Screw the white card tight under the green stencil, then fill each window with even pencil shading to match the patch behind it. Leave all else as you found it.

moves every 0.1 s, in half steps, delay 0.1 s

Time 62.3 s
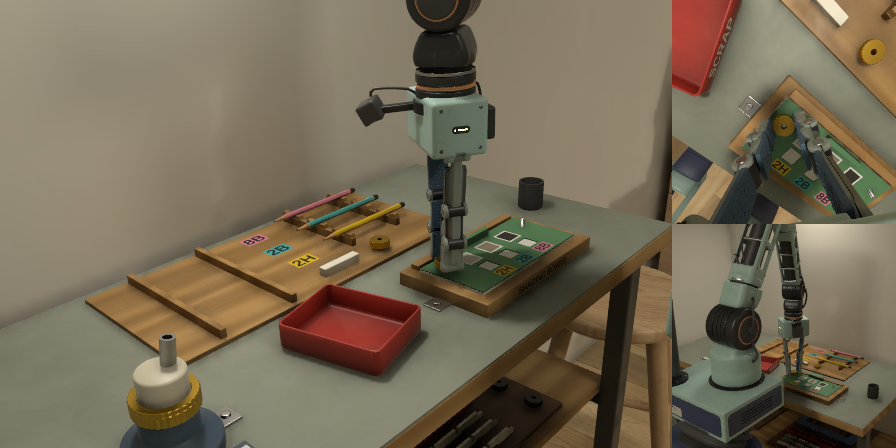C523 R525586433500600500491500600026e568442413

R500500500501608498500
R500500500503606499500
R500500500503606499500
R500500500501606498500
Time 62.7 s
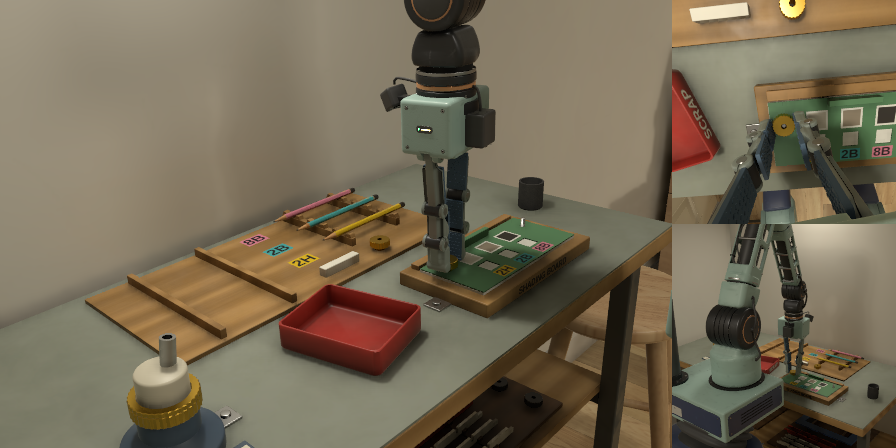C523 R525586433500600500566501575026e565442408

R500498500501606498500
R500498500501608498500
R500498500501606498500
R500498500501606498500
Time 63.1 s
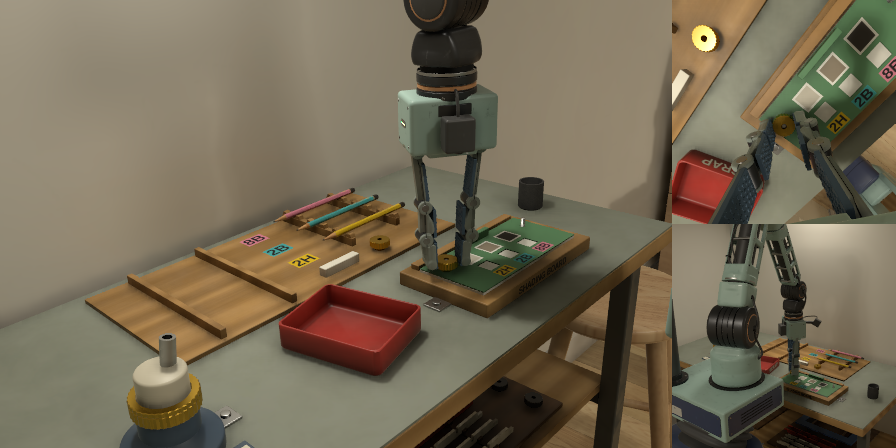C523 R525586433499600500600501505026e561442403

R500498500501608498500
R500498500501606498500
R502498501501606498500
R502498501501608498500
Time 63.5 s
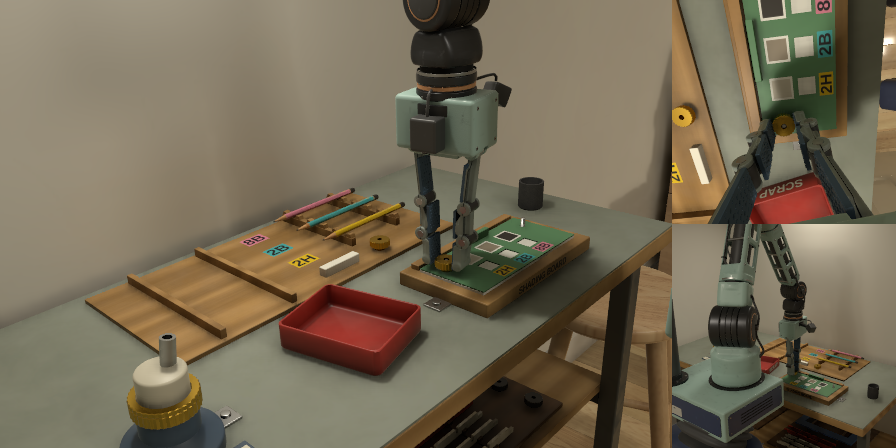C523 R525586433500600500574500433026e558442397

R502498501501608498500
R500500500500482500500
hold
hold
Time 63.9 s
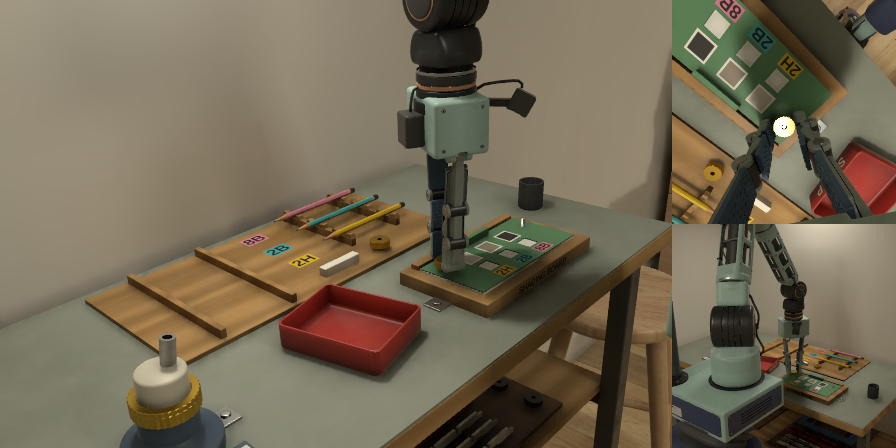C523 R525586433500600500536500407026e555443394

hold
hold
R498500499500512500500
R498500499500526500500
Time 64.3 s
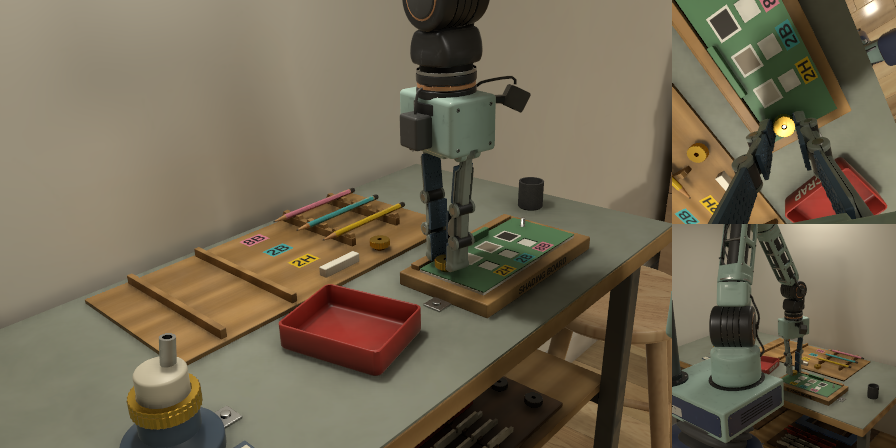C523 R525586433500600500549500413025e556443395

R500500500500532500500
R500500500500532500500
R500500500500534500500
R500500500500532500500
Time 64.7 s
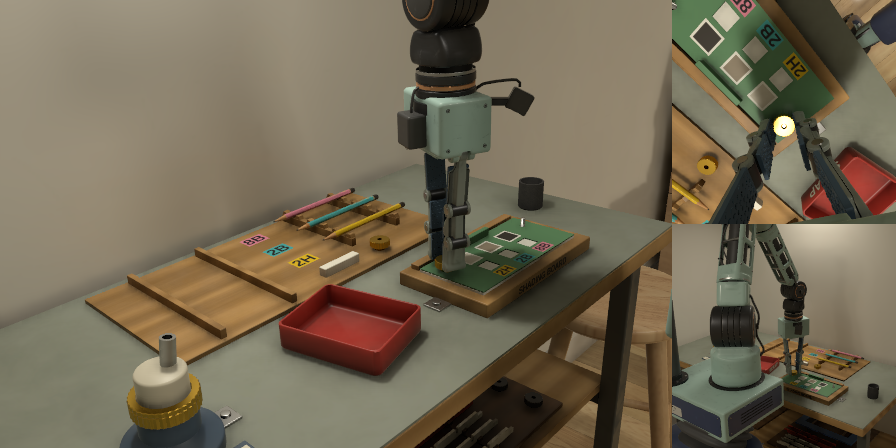C523 R525586433500600500529500404025e555443393

R500500500500532500500
R500500500500534500500
R500500500500534500500
R500500500500532500500
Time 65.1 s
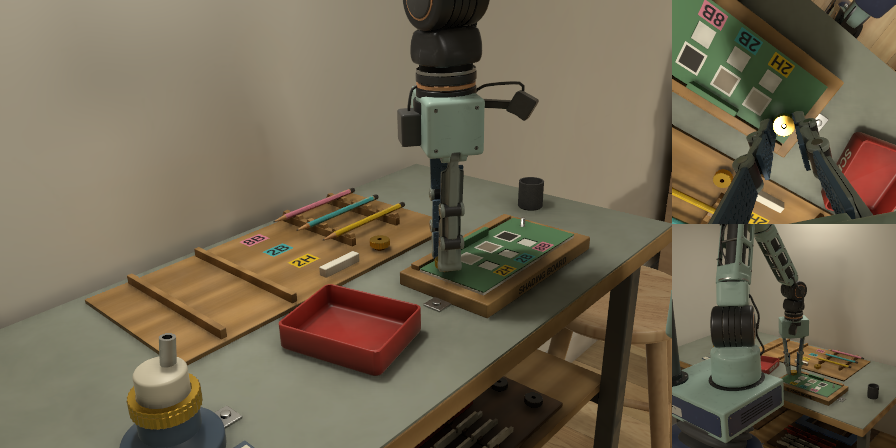C523 R525586433500600500506500400024e554444392

R500500500500526500500
R500500500500518500500
R500500500500514500500
R502500501500514500500
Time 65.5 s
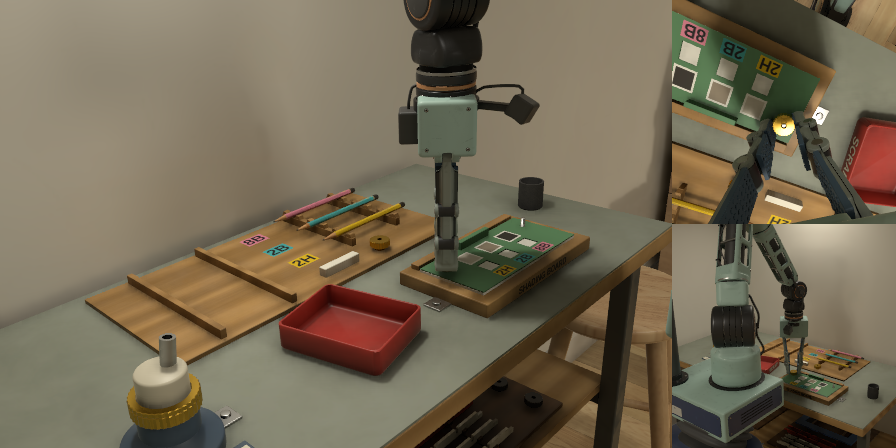C523 R525586433500600499488499401024e553444390

R502500501501514498500
R500500500501512498500
R500500500500510500500
hold
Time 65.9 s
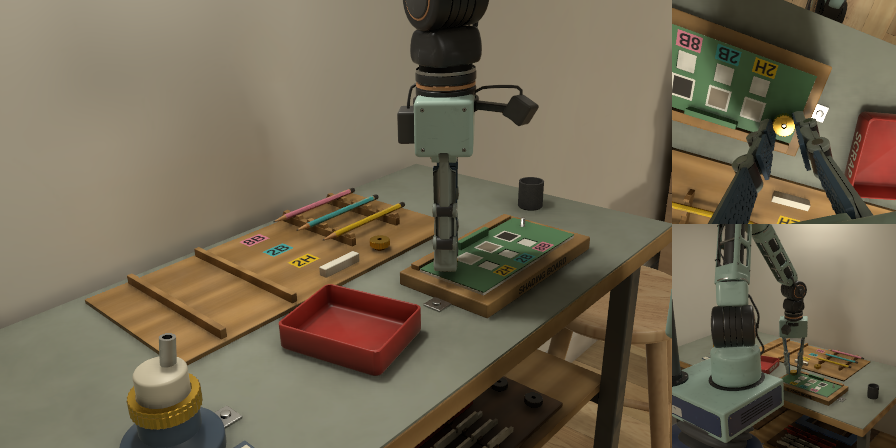C523 R525586433500600500481500402025e552445389

hold
R500500500500502500511
hold
hold
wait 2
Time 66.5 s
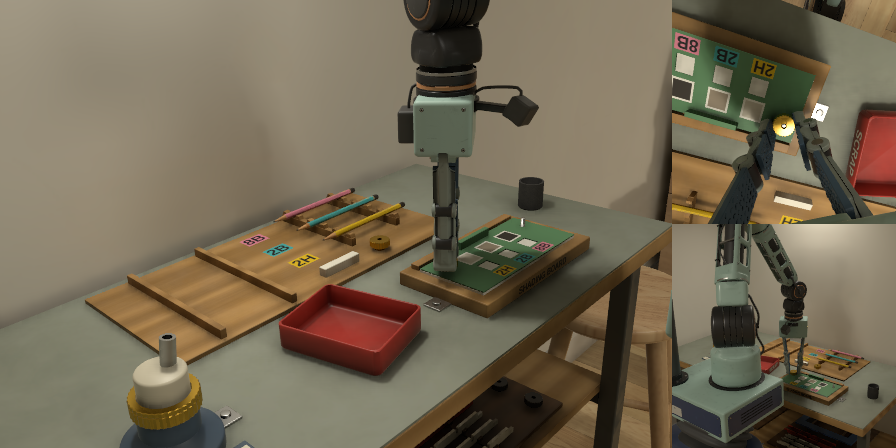C523 R525586433500600500479500402025e553445389

hold
hold
hold
R500498500500498500500
R500484500500486500500
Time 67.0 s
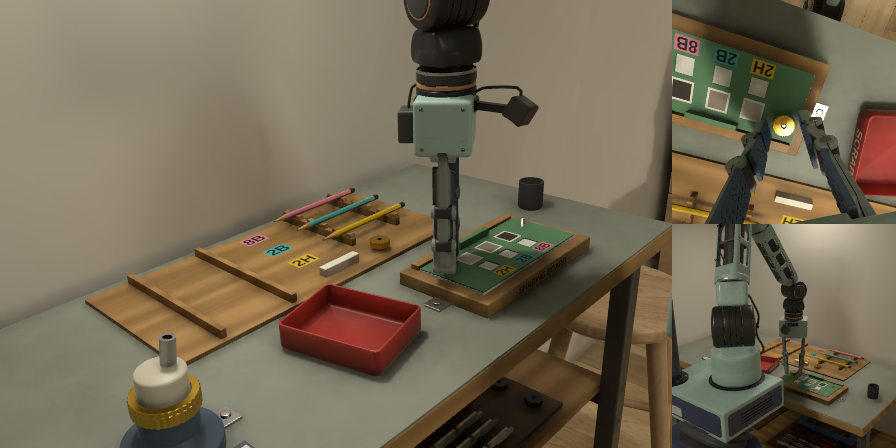C523 R525586433500600500478500402036e553445389

R498470503500470500500
R495468509500450500500
R491476516500434500508
R486484520500428500500
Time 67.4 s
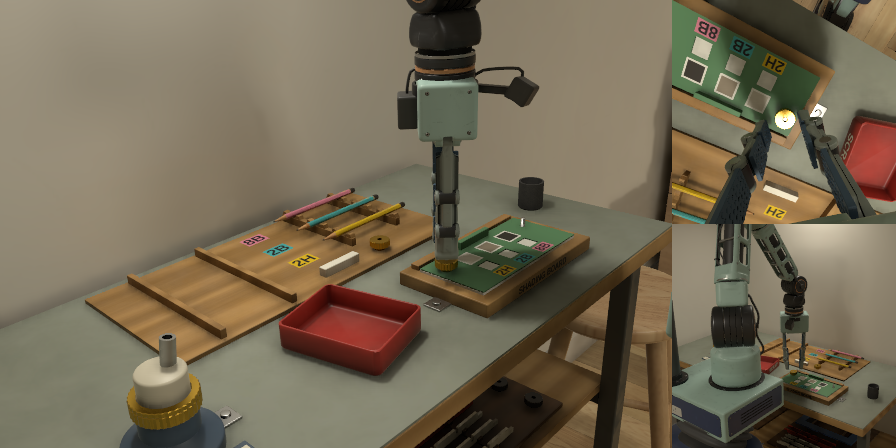C523 R524581433500600500500500400036e557442389

R482488522500428500500
R483492525500430500500
R482494527500428500500
R482498527498426499500
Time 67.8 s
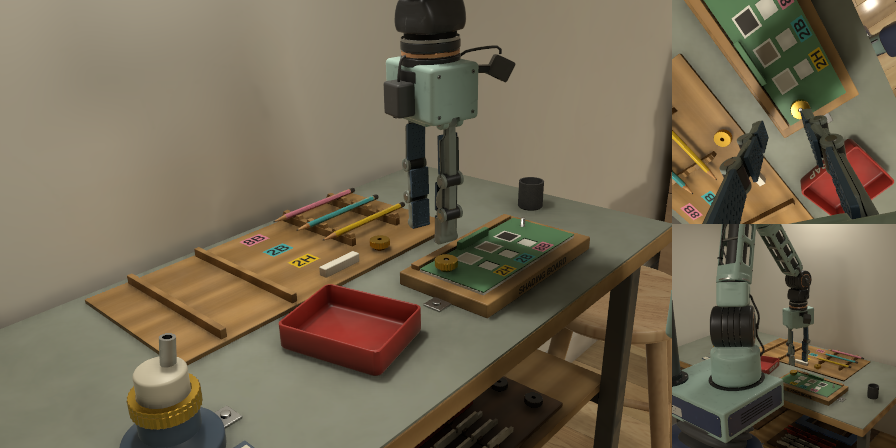C523 R521578438500600500551500414044e558442394

R483498525498426499500
R483498525499428502500
R483498525499428502500
R482502527500428500500
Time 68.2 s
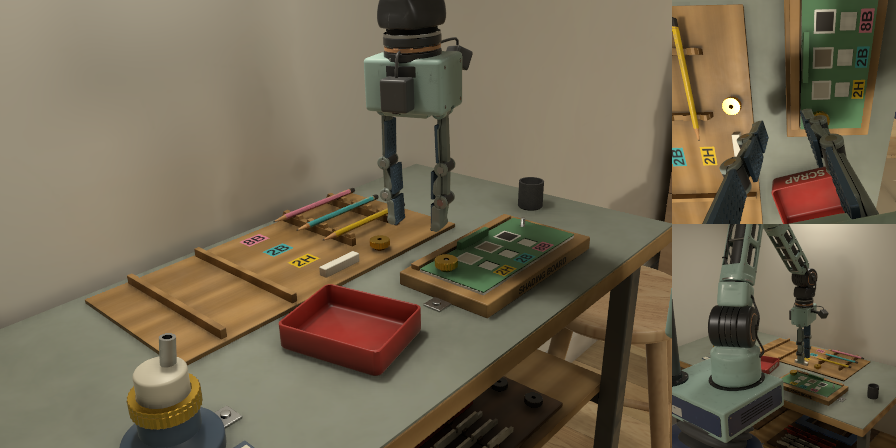C523 R517577444500600500589499454044e558443400

R482504527500428500500
R483502525499428502500
R483502525499428502500
R483506525499428502500
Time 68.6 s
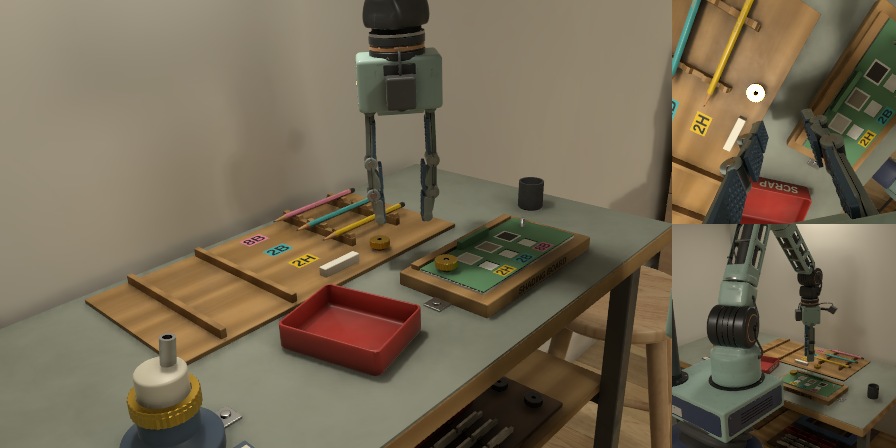C523 R513578449500600500600500506044e557445406

R482508527500428500500
R482506527502428501500
R482510522499430502500
R485518521499444502500
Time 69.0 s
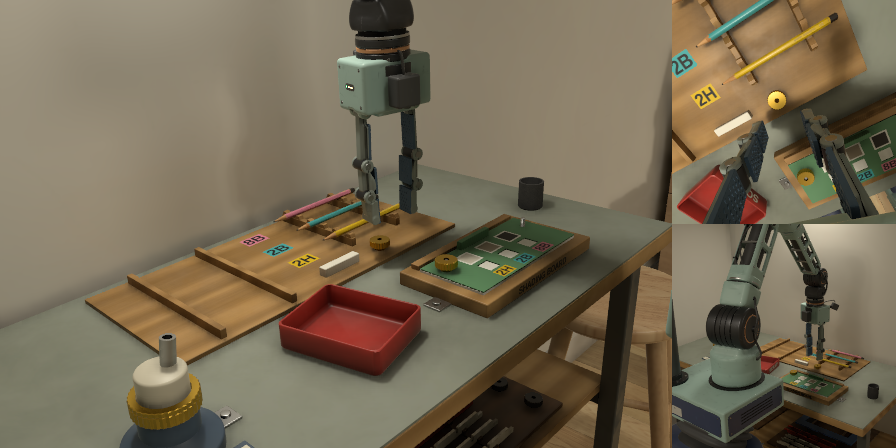C523 R509579455500600500582499557044e557448413

R488524521500462500500
R491516511500478500500
hold
R500500500
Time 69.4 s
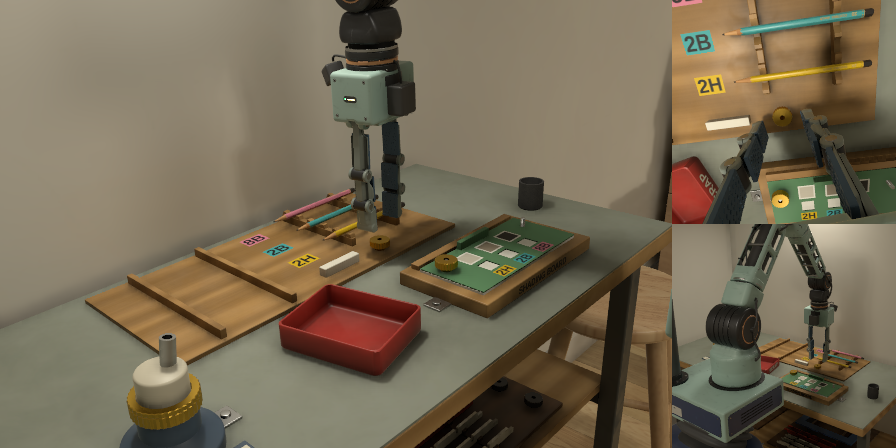C523 R507583459501600500560500580044e555451419

hold
R500504500502502501494
R499518497
R499534497
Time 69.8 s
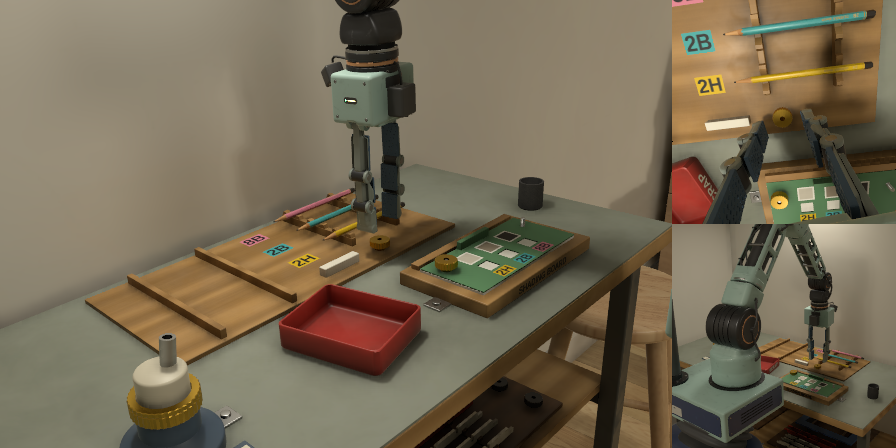C523 R507583459500600500561500580042e555451419

R499538497
R500528500
R500514500
hold
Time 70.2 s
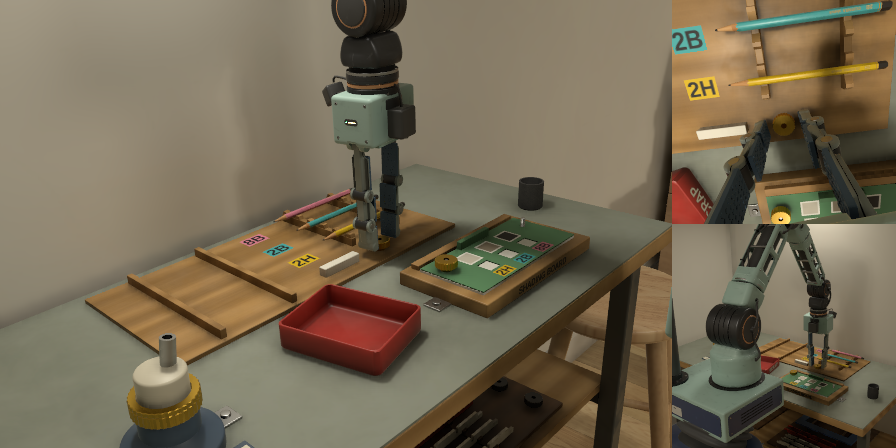C523 R506590458500600500561500579038e552455421

hold
R500498500500500500476
hold
R500500500
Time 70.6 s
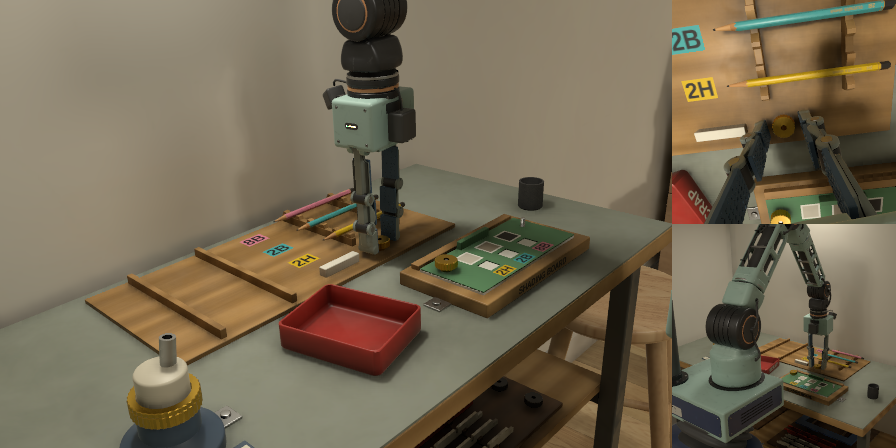C523 R506591459500600500561500579036e552455421

hold
hold
hold
R503478499500490500500
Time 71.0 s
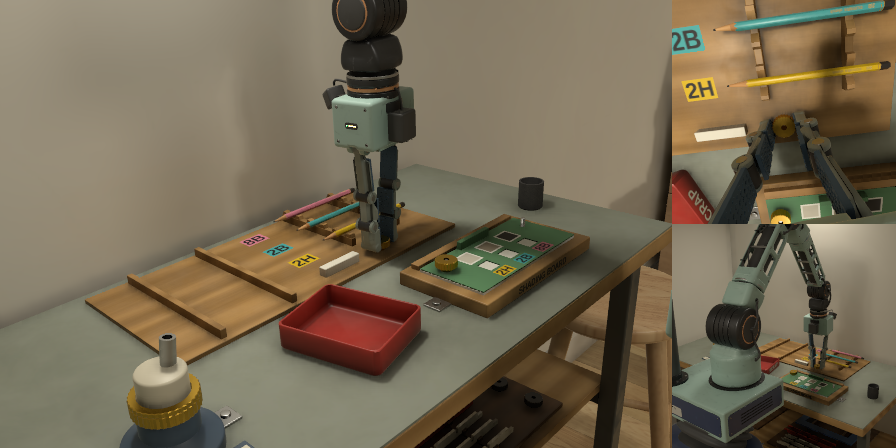C523 R506591459500600500561500579026e552455421

R507458500500476500500
R517452498500456500500
R528460500498436499500
R537470501498426499500
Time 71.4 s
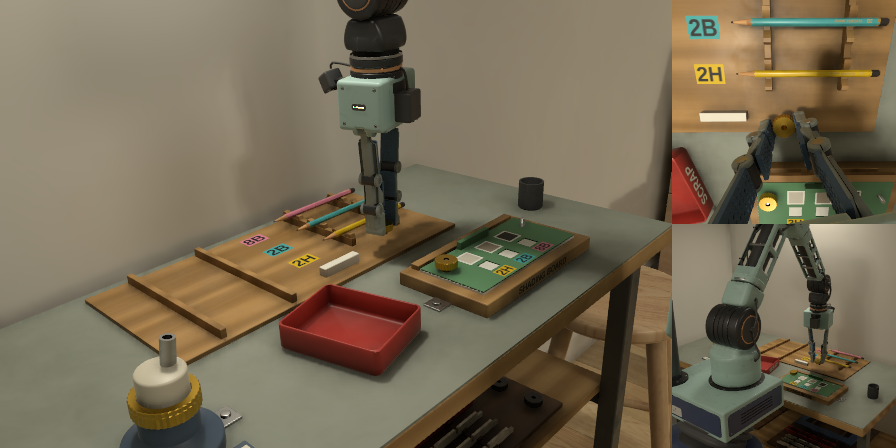C523 R508584458500600501545499589026e557451420

R545476498498424499500
R546482497499426502500
R548486498499424502500
R549490499498424499500
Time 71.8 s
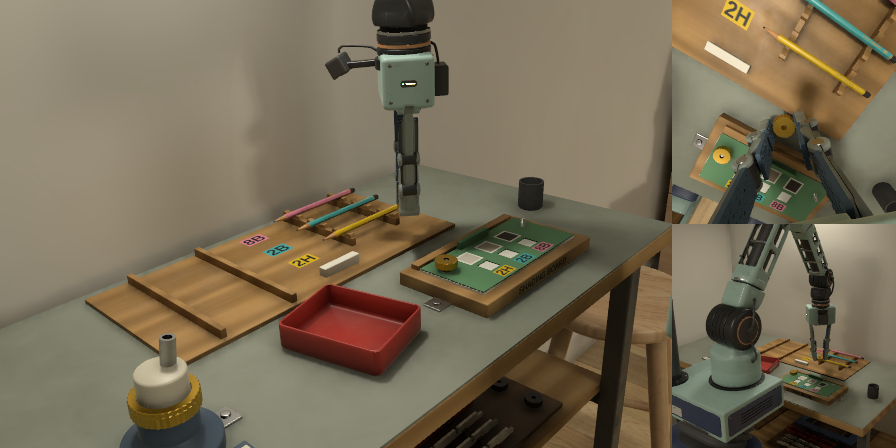C523 R517578458499600500492500600026e567446420

R549492499499424497500
R548492498500426500500
R549494499500424500500
R549496499498426499500
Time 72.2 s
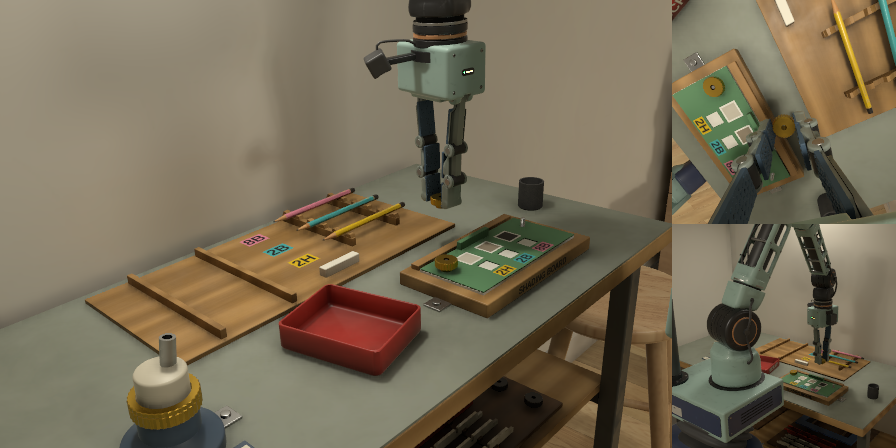C523 R528576458500600500439499579026e577442421

R549498499498424499500
R549498499500426500500
R549500496500426500500
R549504499498424499500
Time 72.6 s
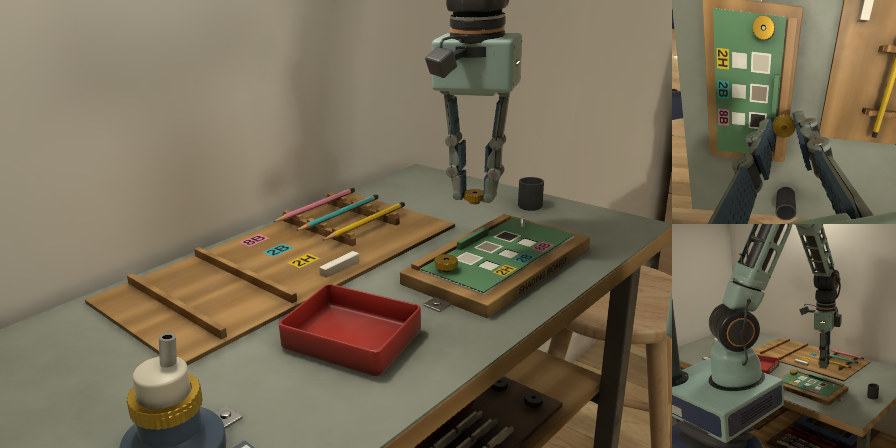C523 R539575458500600500406500535026e585440421

R549506499498424499500
R548508498500426500500
R548512498500428500500
R542522499500446500500
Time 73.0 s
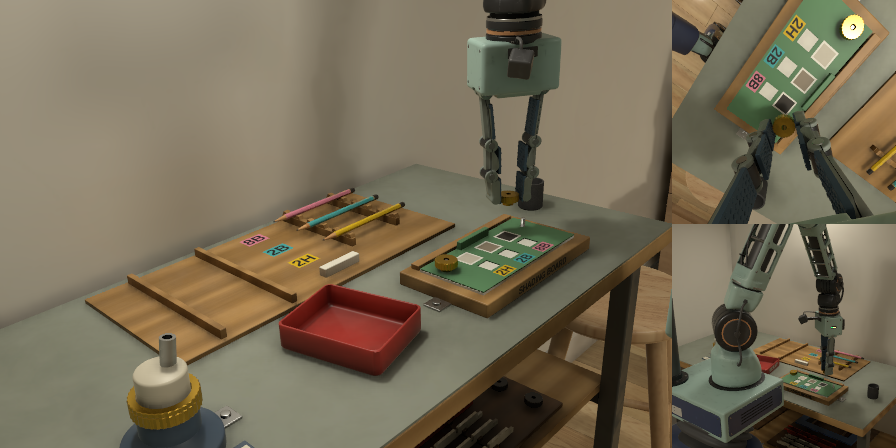C523 R549577458500600500402500479026e592439421

R533530499498470499500
R517520498498488499500
R507506500500496500500
hold
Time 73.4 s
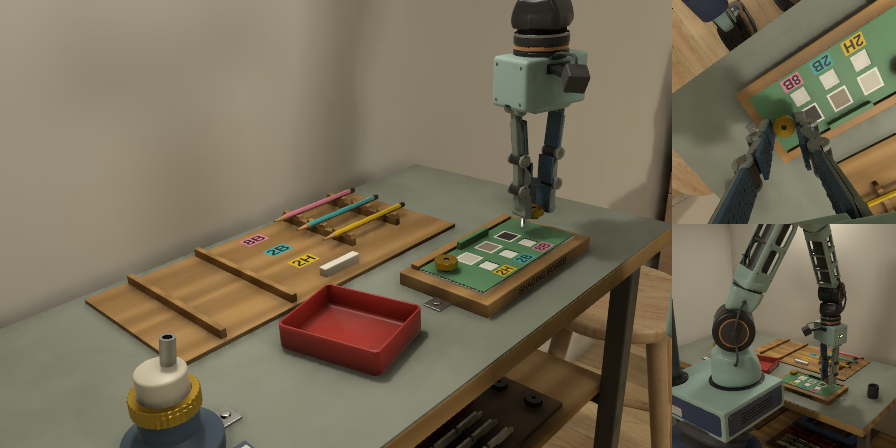C523 R557582458500600500412500453026e596440424

hold
R497500501
R497500505
R497500510
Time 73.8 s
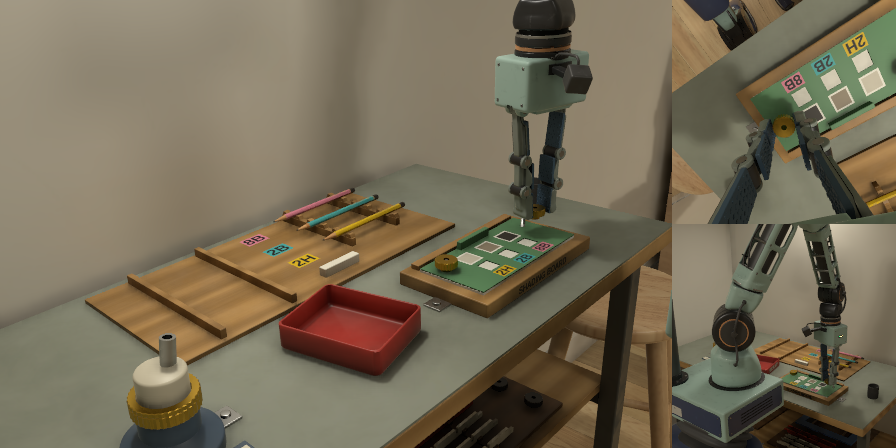C523 R557582458500600500412500453026e596440424

R496500511
R494500510
R495502509
R497502510
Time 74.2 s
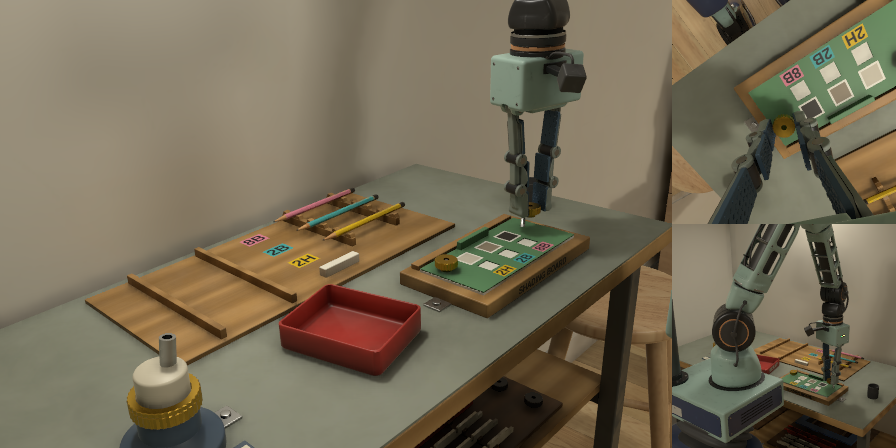C523 R556582460500600500412500453026e596441425

R496500511
R494502510
R496506507
R498508503
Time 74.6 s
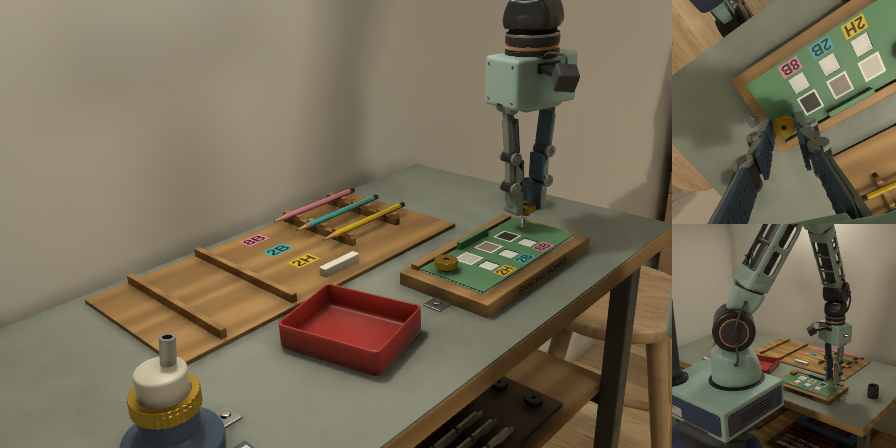C523 R555582462500600500412500453026e595442427

R499510502
R500510500
R500510500
R500512500
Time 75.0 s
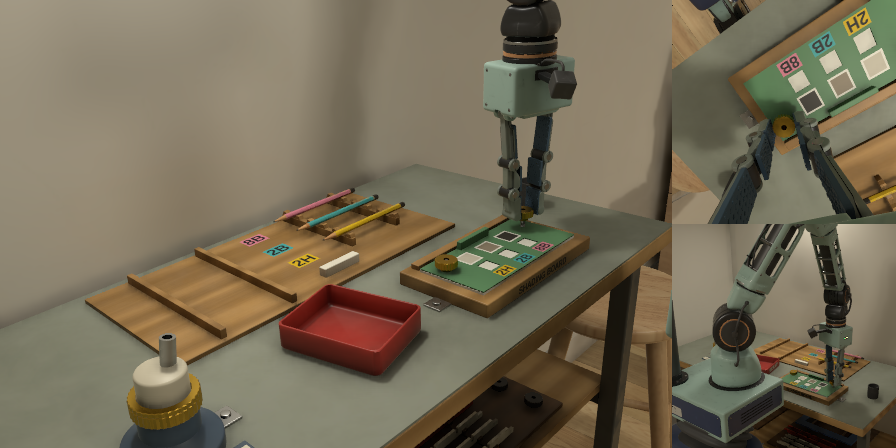C523 R554584462500600500412500453026e595443429

R500512500
R500510500
R500500500
hold
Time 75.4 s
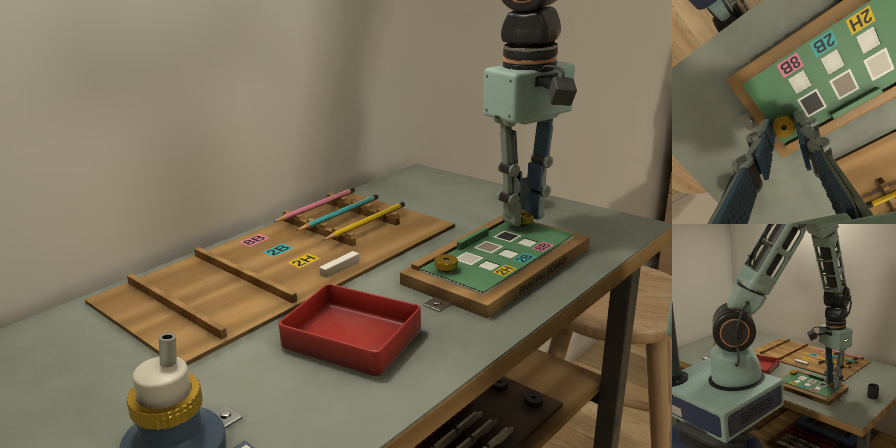C523 R555586462500600500412500453026e594444430

hold
hold
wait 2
R500500500500544500500
R500500500500590500500
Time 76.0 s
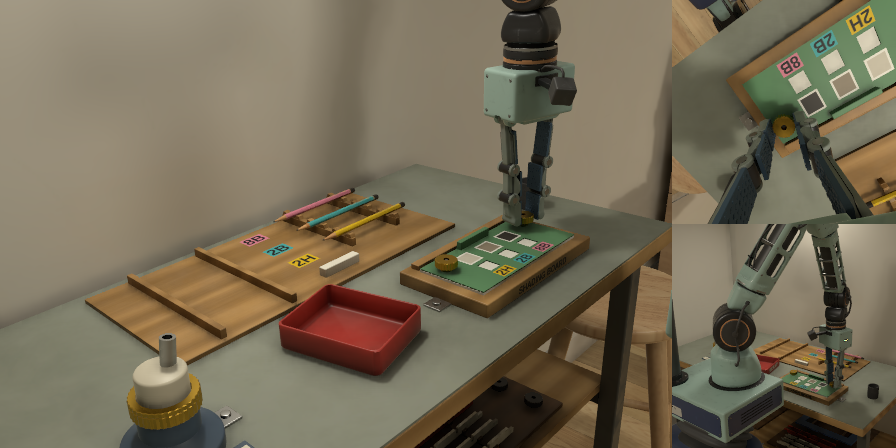C523 R555586462500600500412500453026e594444430

R500500500500608500500
R500500500501610498500
R500500500501606498500
R500500500501608498500
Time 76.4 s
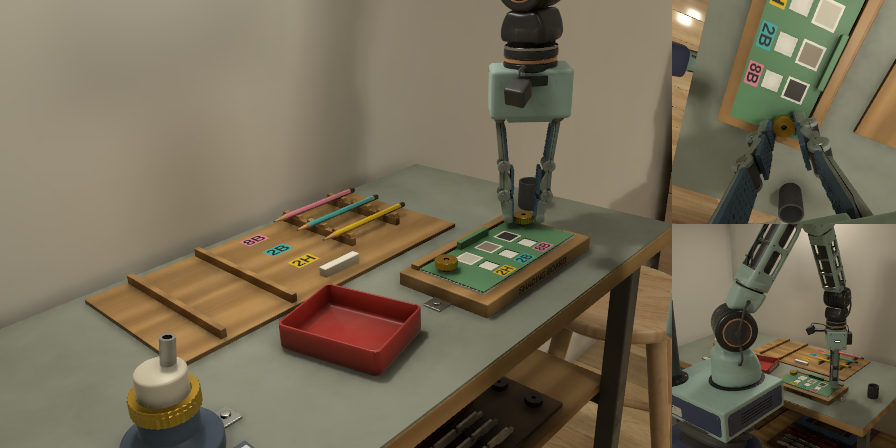C523 R555586462500600500403500524026e589443427

R500500500501608498500
R500498500501608498500
R500498500501608498500
R500498500501608498500
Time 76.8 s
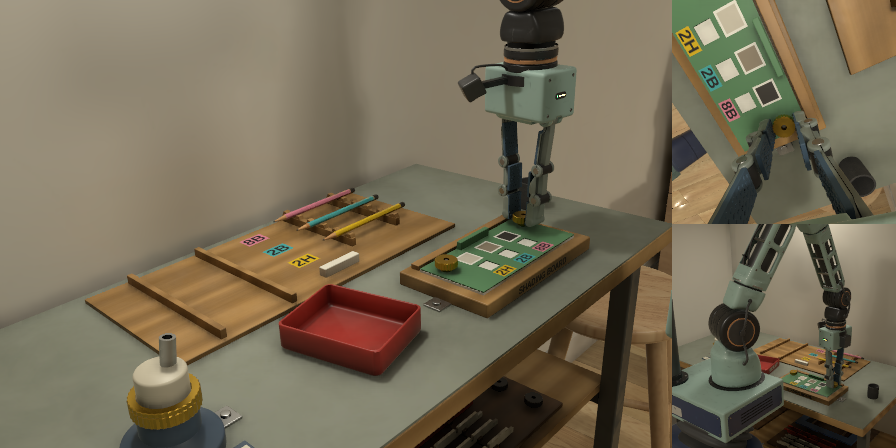C523 R554586462500600500451500587026e583442424

R500498500501608498500
R500498500501608498500
R500498500501610498500
R500498500501608498500
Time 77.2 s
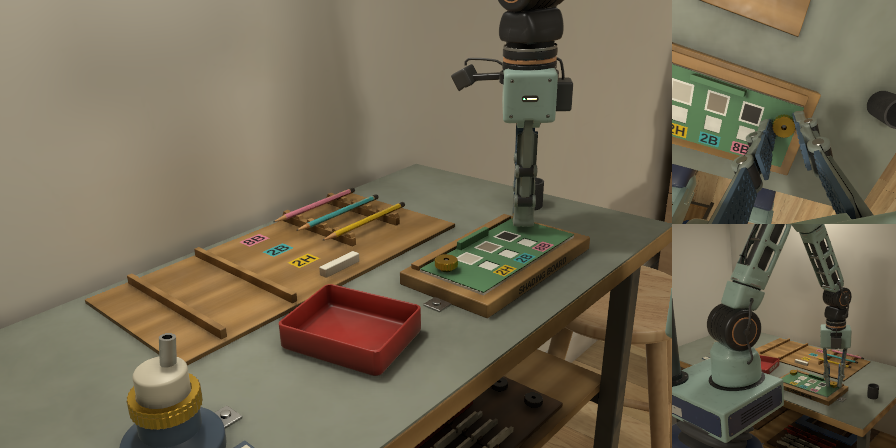C523 R554586462500600500530500595026e578442421

R500498500503608499500
R500498500503606499500
R500498500501608498500
R500498500501610498500
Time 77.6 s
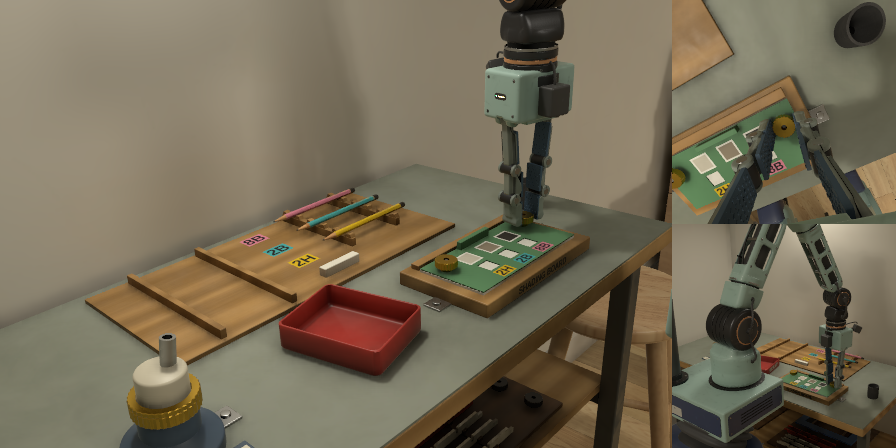C523 R555586462500600500589500545026e573442418

R500498500501610498500
R500498500501610498500e467506481
R500498500501608498500
R500498500501606498500
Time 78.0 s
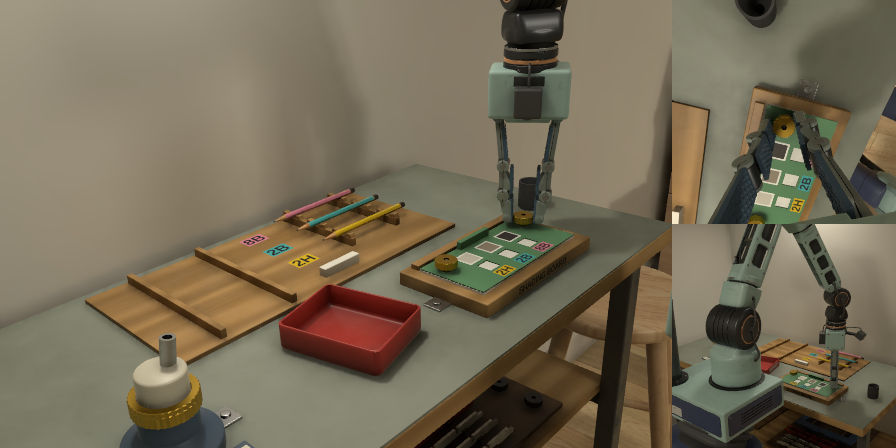C523 R555586462500600500593500464026e567443414

R500498500500608500500
R500498500500610500500
R500498500501610498500
R500498500501608498500
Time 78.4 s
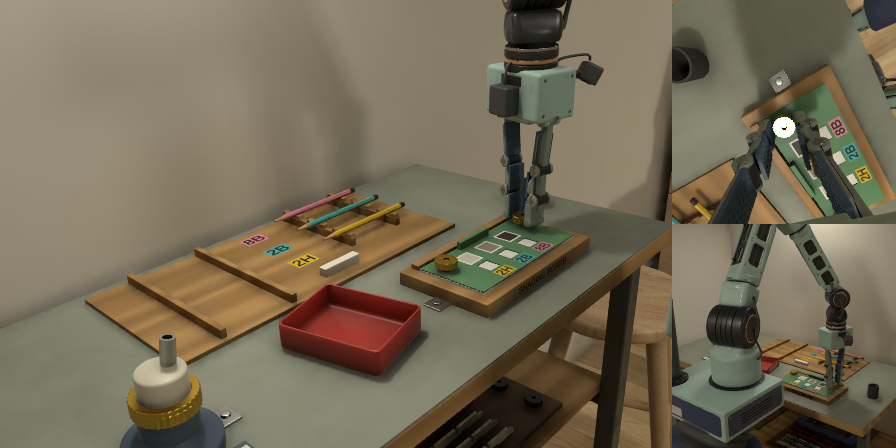C523 R555586462500600500539500408026e560445411

R499498502501608498500e460516477
R499498502501608498500
R499496502501610498500
R499496502503610499500
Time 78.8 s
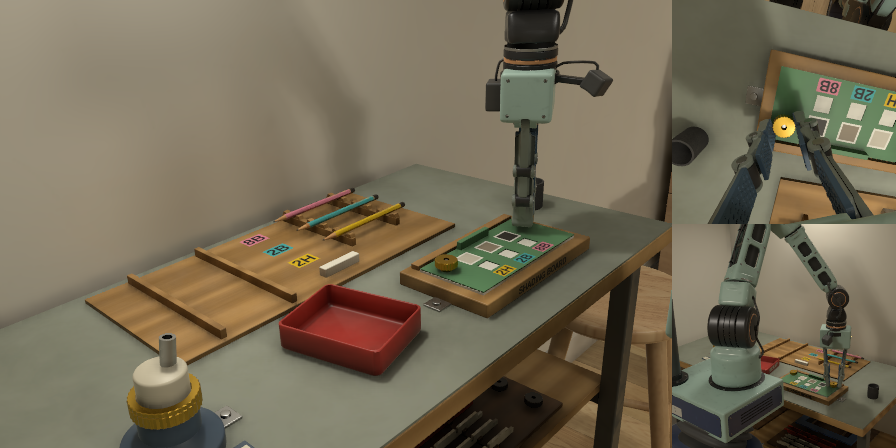C523 R555586462500600500460500408026e552448406

R499496502503610499500
R499496502501600498500
R499496502501562498500
R499496502503522499500
